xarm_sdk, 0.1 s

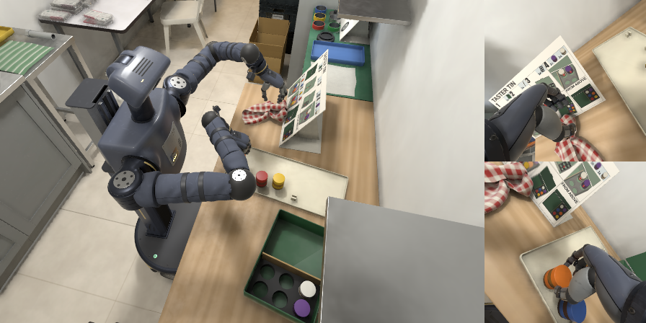R 344 123 77, 2 -7 -100, 97 24 0, 27, tips 15 17 124, 15 75 126, 6 44 64, -9 41 57, -21 41 52. L 451 330 205, 0 0 -100, -100 0 0, 40, tips 15 -19 124, 21 -74 125, 4 -75 125, -12 -75 122, -28 -77 109. Base. Camera 470 -594 1002, -10 58 -81, 99 16 0
right.set_servo_cartesian([344.4, 122.8, 77.0, -179.9, 4.1, 103.8])
right.set_gripper_position(238)
right.move_thumb(14.8, 17.4, 124.1)
right.move_index(14.6, 75.1, 125.5)
right.move_middle(6.4, 43.5, 64.5)
right.move_ring(-9.5, 41.1, 57.3)
right.move_little(-21.4, 40.7, 51.6)
left.set_servo_cartesian([450.5, 329.8, 204.5, 179.9, 0.0, -90.0])
left.set_gripper_position(358)
left.move_thumb(15.1, -19.1, 124.2)
left.move_index(21.0, -74.5, 125.2)
left.move_middle(4.1, -74.6, 124.8)
left.move_ring(-12.4, -74.8, 121.7)
left.move_little(-27.6, -76.9, 109.0)
base.move(0.0, 0.0, 0.0)

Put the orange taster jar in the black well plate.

right.set_servo_cartesian([344.8, 122.6, 115.4, -180.0, 4.2, 103.8])
right.set_gripper_position(104)
right.move_thumb(15.2, 30.3, 122.2)
right.move_index(15.9, 62.4, 123.6)
right.move_middle(6.4, 44.5, 62.9)
right.move_ring(-10.5, 41.9, 56.5)
right.move_little(-21.1, 40.7, 51.5)
left.set_servo_cartesian([450.4, 329.6, 204.6, 180.0, 0.0, -90.0])
left.set_gripper_position(356)
left.move_thumb(14.7, -19.4, 123.7)
left.move_index(21.0, -74.6, 125.2)
left.move_middle(4.1, -73.8, 124.5)
left.move_ring(-12.5, -74.6, 121.7)
left.move_little(-27.5, -77.1, 109.0)
